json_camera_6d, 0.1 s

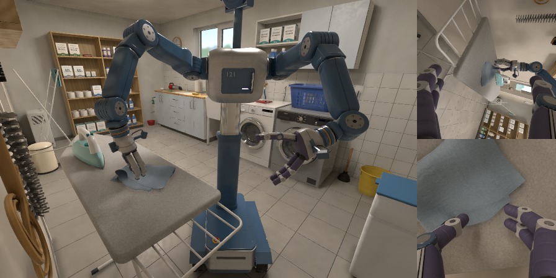R -265 116 695, 16 89 43, 67 22 -71, 53, tips 0 -35 145, 12 34 147, -12 35 147. L 176 58 554, -91 39 10, -40 -86 -32, 126, tips 0 76 146, 12 -74 147, -12 -74 147. Camera 1296, 0 -94 -34
{"right": {"position": [-0.265, 0.116, 0.695], "rotation": [0.722, -0.403, 0.563, 0.673, 0.218, -0.707], "gripper": 0.053, "thumb": [0.000, -0.035, 0.145], "index": [0.012, 0.034, 0.147], "middle": [-0.012, 0.035, 0.147]}, "left": {"position": [0.176, 0.058, 0.554], "rotation": [0.044, 0.335, -0.941, -0.402, -0.857, -0.324], "gripper": 0.126, "thumb": [0.000, 0.076, 0.146], "index": [0.012, -0.074, 0.147], "middle": [-0.012, -0.074, 0.147]}}

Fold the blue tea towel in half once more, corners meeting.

{"right": {"position": [-0.266, 0.119, 0.699], "rotation": [0.769, -0.347, 0.538, 0.628, 0.245, -0.739], "gripper": 0.057, "thumb": [0.000, -0.038, 0.145], "index": [0.012, 0.036, 0.147], "middle": [-0.012, 0.036, 0.147]}, "left": {"position": [0.176, 0.058, 0.554], "rotation": [0.044, 0.335, -0.941, -0.401, -0.857, -0.324], "gripper": 0.126, "thumb": [0.000, 0.075, 0.145], "index": [0.012, -0.073, 0.147], "middle": [-0.012, -0.073, 0.147]}}
